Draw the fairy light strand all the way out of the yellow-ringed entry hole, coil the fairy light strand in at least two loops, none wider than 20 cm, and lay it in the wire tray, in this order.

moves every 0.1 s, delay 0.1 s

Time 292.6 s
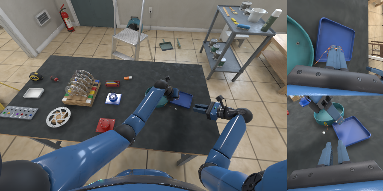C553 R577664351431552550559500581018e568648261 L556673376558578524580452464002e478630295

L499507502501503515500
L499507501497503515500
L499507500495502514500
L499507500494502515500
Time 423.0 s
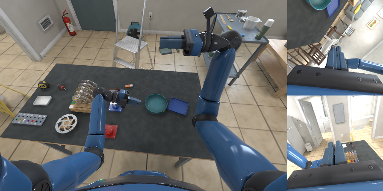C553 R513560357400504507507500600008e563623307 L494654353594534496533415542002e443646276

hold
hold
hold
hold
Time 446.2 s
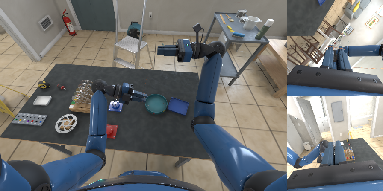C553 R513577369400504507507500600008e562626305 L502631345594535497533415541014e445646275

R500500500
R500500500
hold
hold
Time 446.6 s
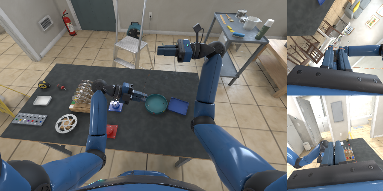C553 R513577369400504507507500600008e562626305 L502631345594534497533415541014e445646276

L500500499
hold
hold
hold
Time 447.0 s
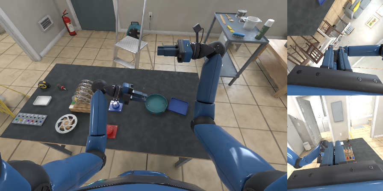C553 R513577369400504507507500600008e562626305 L502631345594534497533415541014e445646275

hold
hold
hold
hold
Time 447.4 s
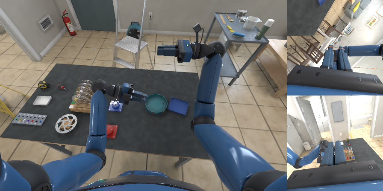C553 R513577369400504507507500600008e562626305 L502631345594534497533415541014e445646275

hold
hold
hold
hold
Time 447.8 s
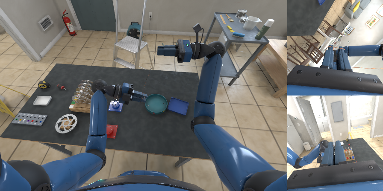C553 R513577369400504507507500600008e562626305 L502631345594534497533415541014e445646275

hold
hold
hold
hold
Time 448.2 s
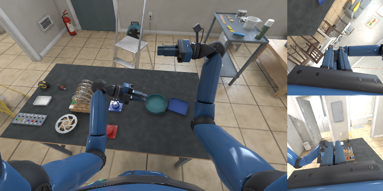C553 R513577369400504507507500600008e562626305 L502631345594534497533415541014e445646275

hold
hold
hold
hold
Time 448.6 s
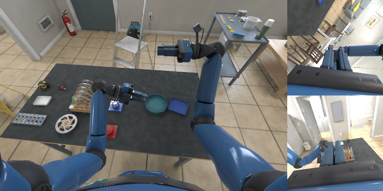C553 R513577369400504507507500600008e562626305 L502631345594534497533415541014e445646275

hold
hold
hold
hold
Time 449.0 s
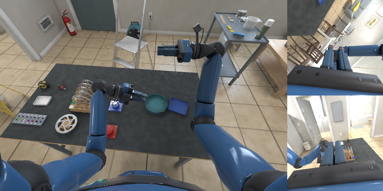C553 R513577369400504507507500600008e562626305 L502631345594534497533415541014e445646275

hold
hold
hold
hold
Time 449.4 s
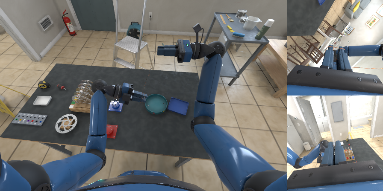C553 R513577369400504507507500600008e562626305 L502631345594534497533415541014e445646275

hold
hold
R497511518 L503491490
R493523535 L506482480
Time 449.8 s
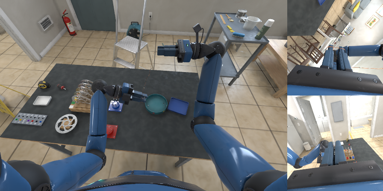C553 R513577370400504507507500600008e562626305 L502631345594534497533415541014e445646275

R490531537 L508477480
R488536533 L509475484
R486541526 L509474489
R485544518 L510473494
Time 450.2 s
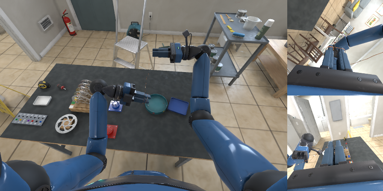C553 R508592386400503506506500600008e560622309 L506621337594535497533415541014e446647273

R484546510 L510473499
R484547503 L509474503
R483546494 L509476507
R483545487 L508478511
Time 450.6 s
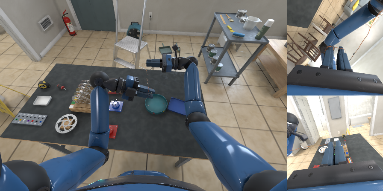C553 R501612389400504507507500600008e556624307 L510609337594535497533415541014e448644280

R484542478 L507481514
R486538471 L506483517
R488532464 L505487519
R489527459 L504491520
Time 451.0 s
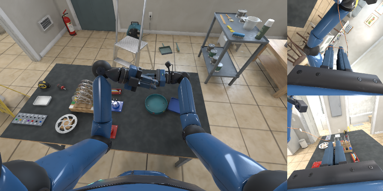C553 R495630378400504507507500600008e553633296 L513601344594534496533415541014e450639290

R492520454 L503495521
R494512451 L501498521
R497504450 L500501520
R500496450 L499504519
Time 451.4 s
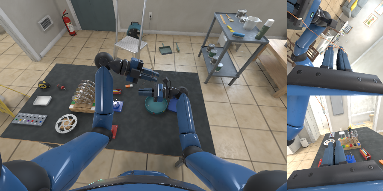C553 R491638358400504508508500600008e551644277 L514600353594534496533415541014e451635297

R503488451 L498507517
R505480453 L497509515
R508472458 L496511513
R511466464 L495513510
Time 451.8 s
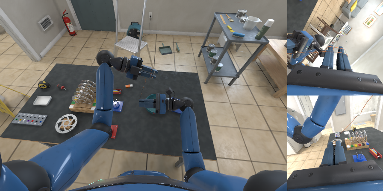C553 R493632337400504508508500600008e552649257 L513603361594534496533415541014e451633301

R514461472 L494514507
R515457480 L494515504
R516454490 L495515501
R517453498 L495514498
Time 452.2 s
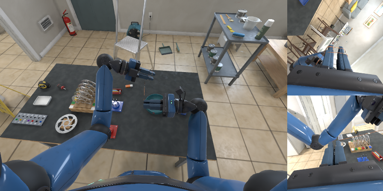C553 R499614327400504508508501600008e553650251 L511610363594534496533415541014e449634300

R518453507 L495512495
R518454517 L495510494
R516458526 L496509492
R515466536 L497506490
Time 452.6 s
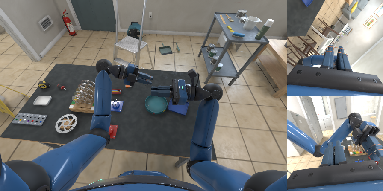C553 R506595332400504507507500600008e556647267 L509615360594534497532415542014e448637295

R512475543 L498504489
R509484547 L499501489
R505494550 L500499489
R502503550 L501497490
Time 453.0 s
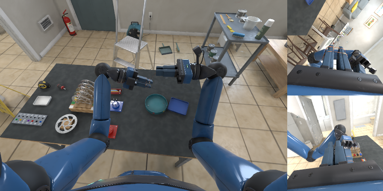C553 R511586350400504506506500600008e560639287 L508616356594534497533415541014e448639291

R498511545 L501496492
R496518538 L501496494
R494525531 L502495496
R491531524 L502494497
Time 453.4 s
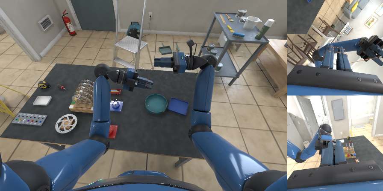C553 R510592369400504506506501600008e560632297 L508614353594534497533415541014e448640289

R490535515 L502494498
R489537508 L502494499
R489536499 L502495500
R489534491 L502496501
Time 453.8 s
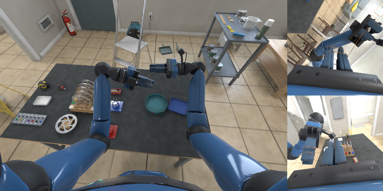C553 R505607374400503506506500600008e557633296 L509612353594535497533415542014e448639291

R491529485 L501496501
R493523483 L501496501
R496514488
hold
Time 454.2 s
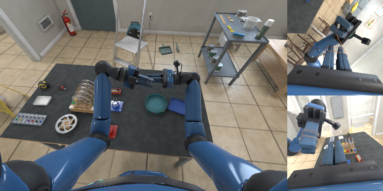C553 R502617367400503507507500600008e555639288 L509612354594535497533416542012e448639292

hold
hold
R499504500
hold
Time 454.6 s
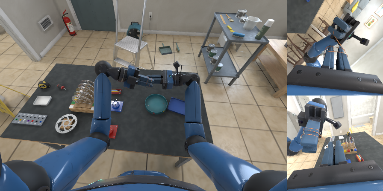C553 R502618367400503507507500600008e555639287 L509612354594535497533416542013e448639292

hold
hold
hold
hold
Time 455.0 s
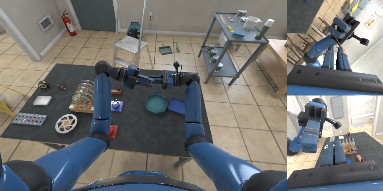C553 R502618367400503507507500600008e555639287 L509612354594535497533416542013e448639292

hold
hold
hold
hold
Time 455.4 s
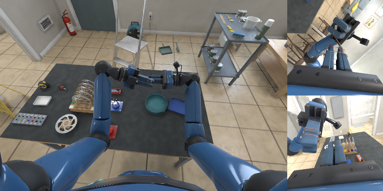C553 R502618367400503507507500600008e555639287 L509612354594535497533416542013e448639292

hold
hold
hold
hold
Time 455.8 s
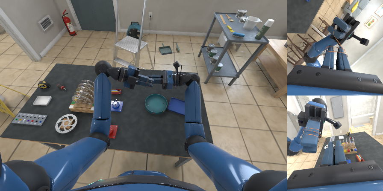C553 R502618367400503507507500600008e555639287 L509612354594535497533416542013e448639292

hold
hold
hold
hold
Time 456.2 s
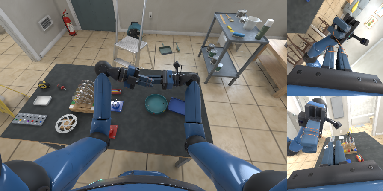C553 R502618367400503507507500600008e555639287 L509612354594535497533416542013e448639292

hold
hold
hold
hold
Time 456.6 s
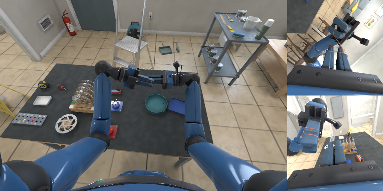C553 R502618367400503507507500600008e555639287 L509612354594535497533416542013e448639292

hold
hold
hold
hold
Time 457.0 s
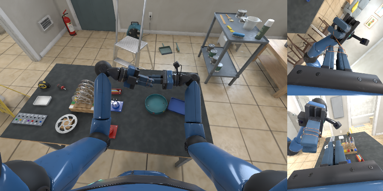C553 R502618367400503507507500600008e555639287 L509612354594535497533416542013e448639292

hold
hold
hold
hold
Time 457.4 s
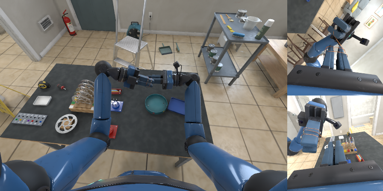C553 R502618367400503507507500600008e555639287 L509612354594535497533416542013e448639292

hold
hold
hold
hold
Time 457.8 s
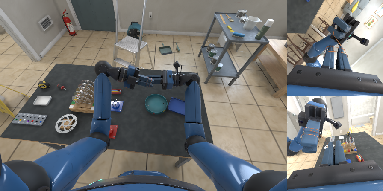C553 R502618367400503507507500600008e555639287 L509612354594535497533416542013e448639292

hold
hold
hold
hold
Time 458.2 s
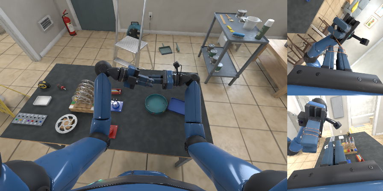C553 R502618367400503507507500600008e555639287 L509612354594535497533416542013e448639292

hold
R500503497 L501496499501501499496
R500502494
R500501492 L501496499501500500495
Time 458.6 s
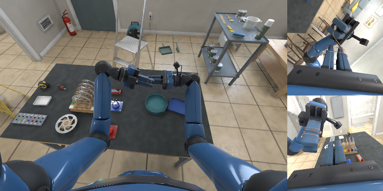C553 R502618366400503507507500600008e555639286 L510612354594534496533416542013e448639292

R501500492 L501497499501500500504
L500498499501500500504
R500500498
hold
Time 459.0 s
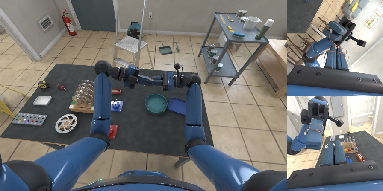C553 R502618364400504507507500600008e555641284 L510611354594535497533415542005e449639292

hold
hold
hold
hold
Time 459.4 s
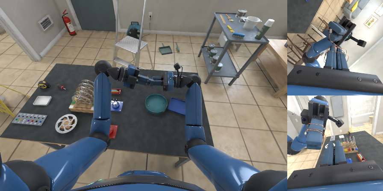C553 R502618364400504507507500600008e555641284 L510611354594535497533415542005e449639292

hold
hold
hold
hold
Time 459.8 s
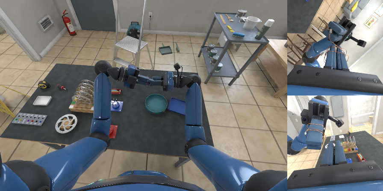C553 R502618364400504507507500600008e555641284 L510611354594535497533415542005e449639292

hold
hold
hold
hold
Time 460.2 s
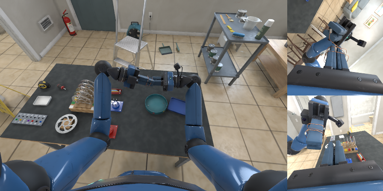C553 R502618364400504507507500600008e555641284 L510611354594535497533415542005e449639292

hold
hold
hold
hold
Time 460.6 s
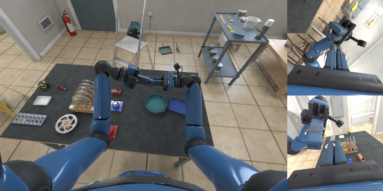C553 R502618364400504507507500600008e555641284 L510611354594535497533415542005e449639292

hold
hold
hold
hold
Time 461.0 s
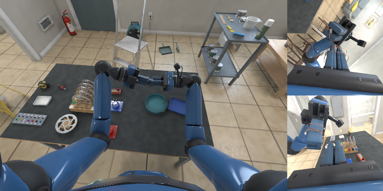C553 R502618364400504507507500600008e555641284 L510611354594535497533415542005e449639292

hold
hold
hold
hold
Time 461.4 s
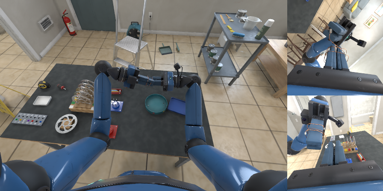C553 R502618364400504507507500600008e555641284 L510611354594535497533415542005e449639292

hold
L498500500
L496500500
L493499499
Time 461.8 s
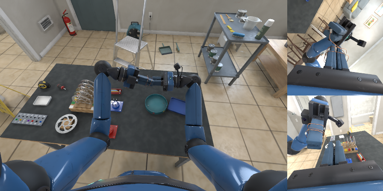C553 R502618364400504507507500600008e555641284 L509611354594535497533415542006e448639292

L491498499
L490498500
L490497500
L490496500
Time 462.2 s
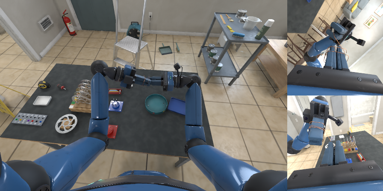C553 R502618364400504507507500600008e555641284 L505610354594535497533415542005e447639292

L490495500
L490495500
L490495500
L489495500
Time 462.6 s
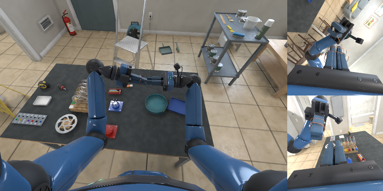C553 R502618364400504507507500600008e555641284 L501609354594535497533415542005e445638293

L490496500
L494497500
hold
hold
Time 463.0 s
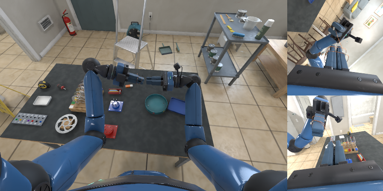C553 R502617364400503507507500600008e555641284 L498608354594535497533415542005e444638294

hold
hold
hold
hold
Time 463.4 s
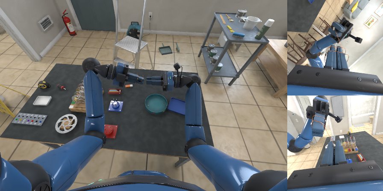C553 R502617364400503507507500600008e555641284 L498608354594535497533415542005e444638294

hold
hold
hold
hold
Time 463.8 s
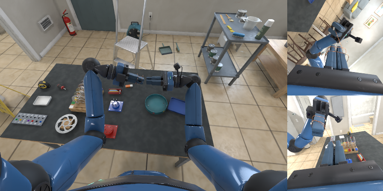C553 R502617364400503507507500600008e555641284 L498608354594535497533415542005e444638294

hold
hold
hold
hold
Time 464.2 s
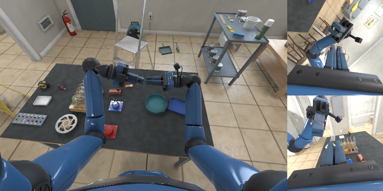C553 R502617364400503507507500600008e555641284 L498608354594535497533415542005e444638294

hold
hold
hold
hold
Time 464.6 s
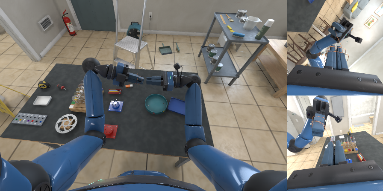C553 R502617364400503507507500600008e555641284 L498608354594535497533415542005e444638294

hold
hold
hold
hold
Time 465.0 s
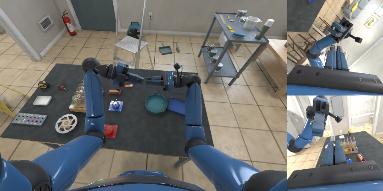C553 R502617364400503507507500600008e555641284 L498608354594535497533415542005e444638294

hold
hold
hold
hold
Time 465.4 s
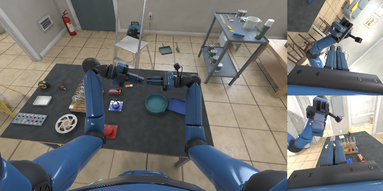C553 R502618364400503507507500600008e555641284 L498608354594535497533415542005e444638294

hold
hold
hold
hold
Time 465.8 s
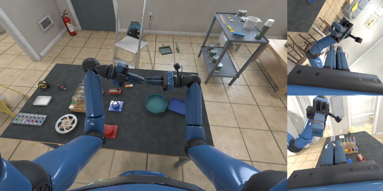C553 R502618364400503507507500600008e555641284 L498608354594535497533415542007e444638294

hold
hold
hold
hold
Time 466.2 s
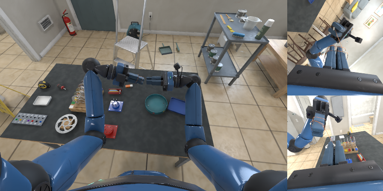C553 R502618364400503507507500600008e555641284 L498608354594535497533415542007e444638294

hold
hold
hold
hold
